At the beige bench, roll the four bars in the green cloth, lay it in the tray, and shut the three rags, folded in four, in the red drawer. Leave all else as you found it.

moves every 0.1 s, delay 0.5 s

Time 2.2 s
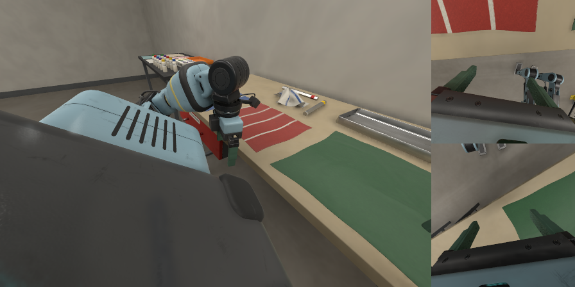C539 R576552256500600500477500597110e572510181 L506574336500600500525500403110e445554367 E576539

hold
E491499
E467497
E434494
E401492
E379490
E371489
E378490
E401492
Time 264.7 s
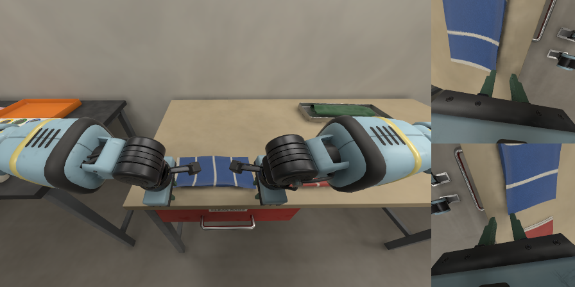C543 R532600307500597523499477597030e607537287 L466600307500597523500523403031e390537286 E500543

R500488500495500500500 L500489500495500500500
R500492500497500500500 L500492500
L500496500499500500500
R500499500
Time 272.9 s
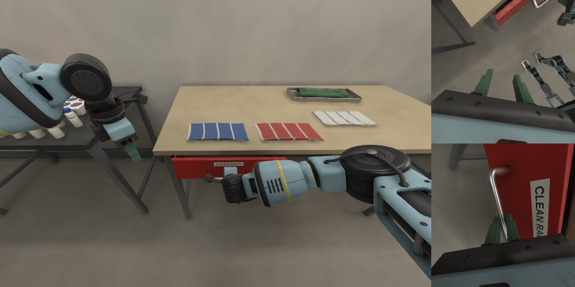C543 R514640341500576565499435576014e582563296 L439578322500600500570500428045e378530275 E500543

R500499474
R500500474e499501500
R500500474e498502500
R500500474
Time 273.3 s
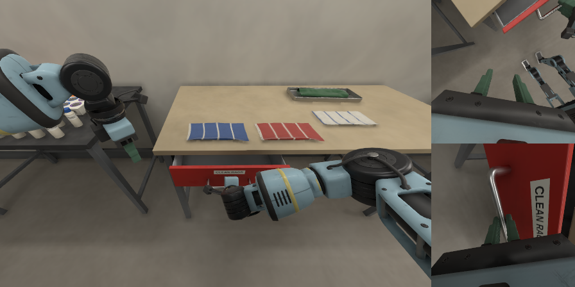C543 R514640330500576565499435576014e583565295 L439578322500600500570500428045e378530275 E500543

R500500474
R500500474
R500500474
R500500475
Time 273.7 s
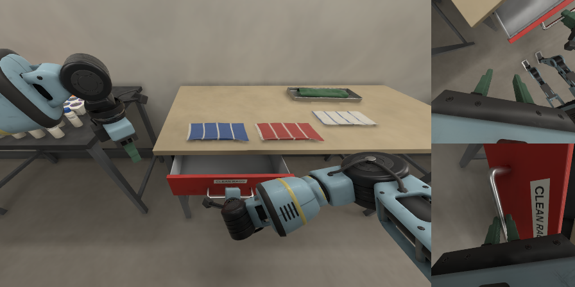C543 R514640319500576565499435576014e583566295 L439578322500600500570500428045e378530275 E500543

R500500478
R500501481
R500501487
R500501492
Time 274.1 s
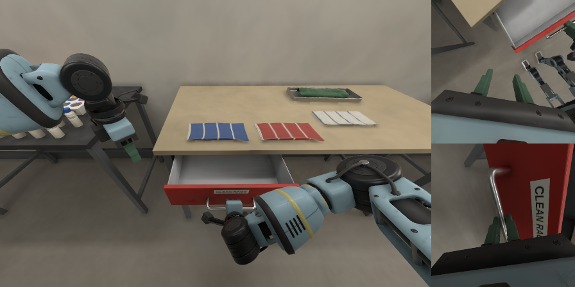C543 R514640308500576565499435576014e582570294 L439578322500600500570500428045e378530275 E500543

R500501496
hold
hold
R500501496498500501500
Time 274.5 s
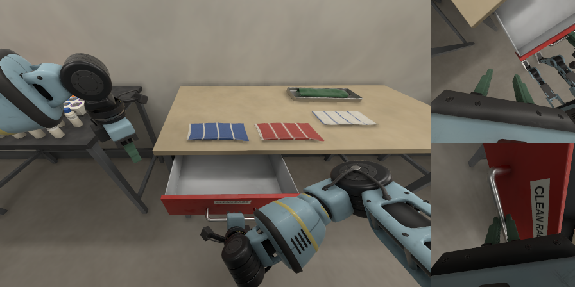C543 R514640299500576565499435576014e580573293 L439578322500600500570500428045e378530275 E500543

R500501493497500501500
R500501489496500501500
R500501487496501501500
R500501484495501501500
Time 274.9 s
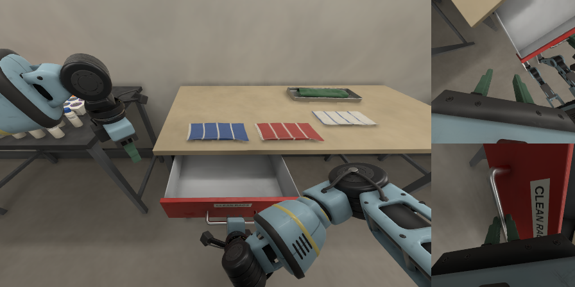C543 R514640298500576565499435576014e580573293 L439578322500600500570500428045e378530275 E500543

R499501482494500501500e499502500
R499501482494500501500e499502500
R499501483495500501500e500504498
R499502483494500501500e500505497
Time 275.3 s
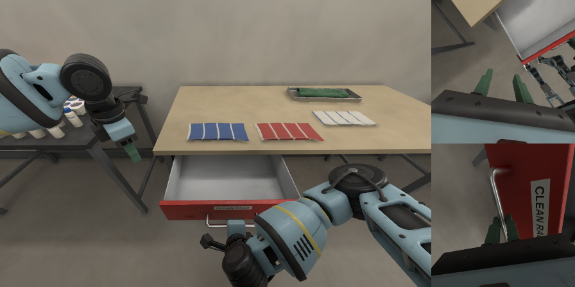C543 R514640294500578563499437578014e580574293 L439578322500600500570500428045e378530275 E500543

R499502482494501501500e499504499
R499502481494501502500e496499502
R499502482494500502500e494494504
R499502484495500502500e496496502
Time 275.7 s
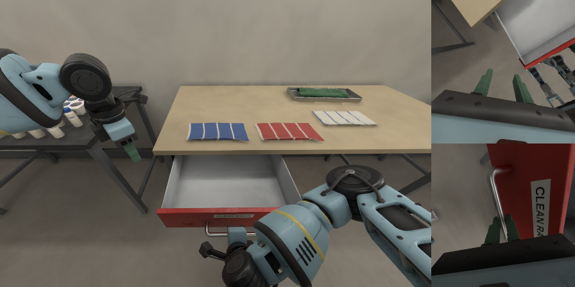C543 R514640287501582557499443582014e579576292 L439578322500600500570500428045e378530275 E500543

R499502487495501501500
R499502490496501501500
R499502494
R499502497498500502500
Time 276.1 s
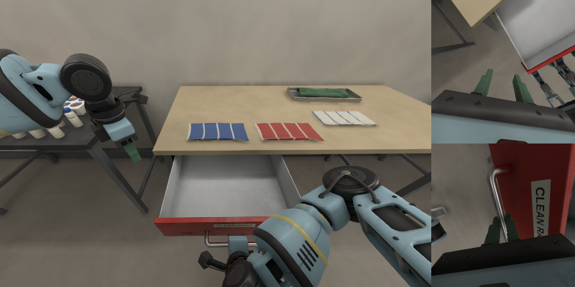C543 R514640280501586552499448586014e576575293 L439578322500600500570500428045e378530275 E500543

hold
R499502499
hold
R499502499499501501526
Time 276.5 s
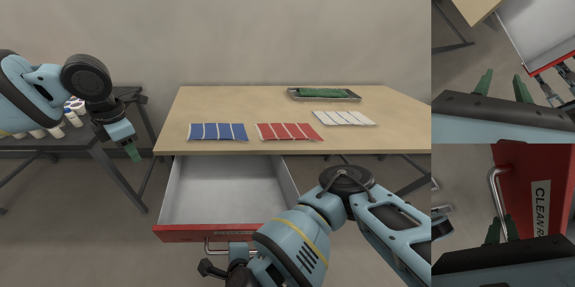C543 R514640276501587549499451587014e575576293 L439578323500600500570500428045e378530275 E500543

hold
hold
hold
hold
hold
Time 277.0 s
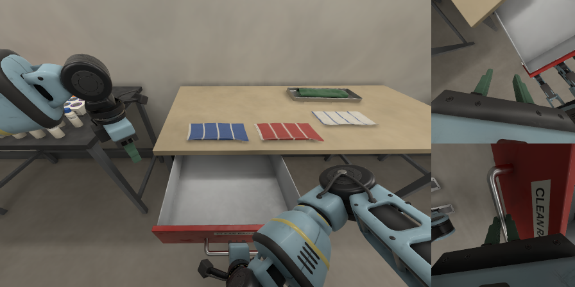C543 R514640276500588548499452588014e575576293 L439578323500600500570500428045e378530275 E500543

hold
R500493496497500500500 L501500500500499500500
R501485493494500500504 L502501500500497500500
R502475492492501500500 L505501499500496500500
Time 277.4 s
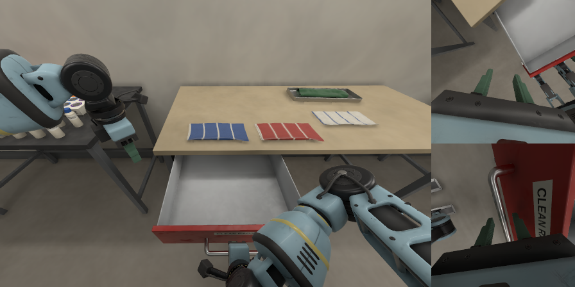C543 R514640276500588547500453588040e576576293 L439578323500600500570500428045e378530275 E500543

R502467492490502501500 L506501499500495500500
R503460496488505502500 L507501499500493500500
R504456500486508502500 L508501499500493499500
R504454503486509502500e516472504 L508501499500493499500e505496503
R504455504487509502500 L508501500500492500500
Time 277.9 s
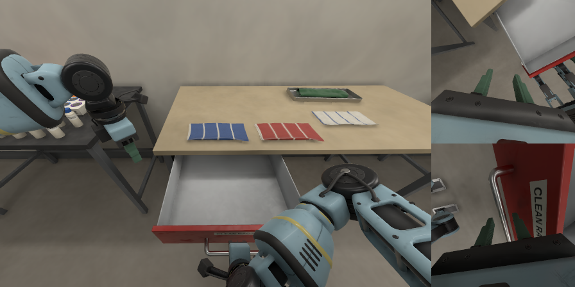C543 R514636274500591542501458591044e577573294 L439578323500600500572500431045e379530276 E500543

R504462509489511502500 L508501499500493500500
R503471516492513501500 L508501499499493500500
R503481523495515501500 L508502499499493500500
R503488528498517501500 L508502499500493500500
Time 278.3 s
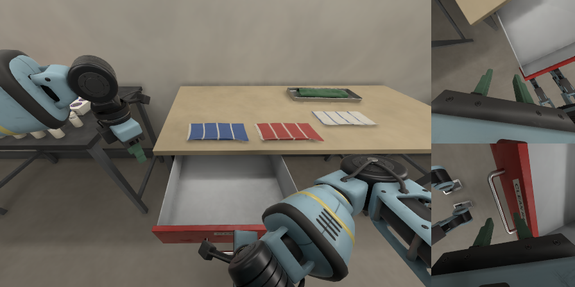C543 R515617273500597524510476597044e584563295 L443578322500600500578500438045e380529277 E500543

R503491529499517501500 L508501499500492500500
R503491529499517501500 L508501499500492500500
R503491529499517501500 L507501500500493500500
R503491528499517500500 L507501500500493500500
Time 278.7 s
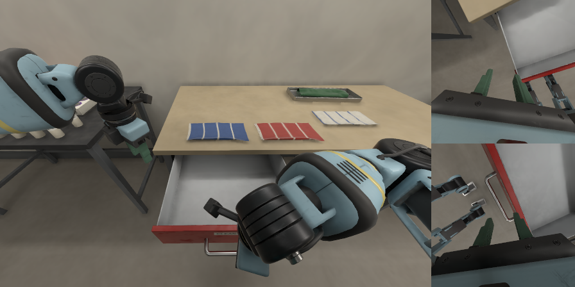C543 R517601278500600510528491596044e591555295 L446579322500600500585500447045e383528279 E500543

R503491529499516500500 L508501499500493500500
R503491529499516501500 L508502499500493500500
R503491529500517501500 L508502499500493500500
R503491529500517501500 L508501499500493500500
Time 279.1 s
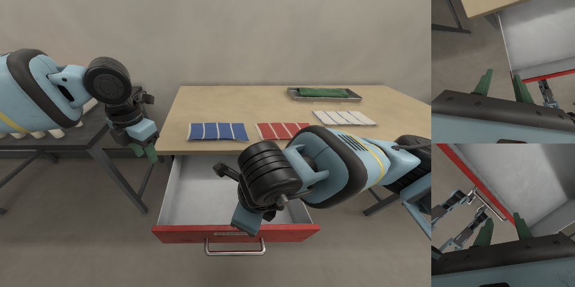C543 R518597290500600507552494585044e594553294 L450579321500600500591500458045e385528281 E500543

R503491528499517501500 L508501499500493500500
R503491528499517501500e496489502 L508501499500492499500
R502491529499517501500e497481502 L508501499500492499500
R502491528499516501500e497480502 L508501499500493500500
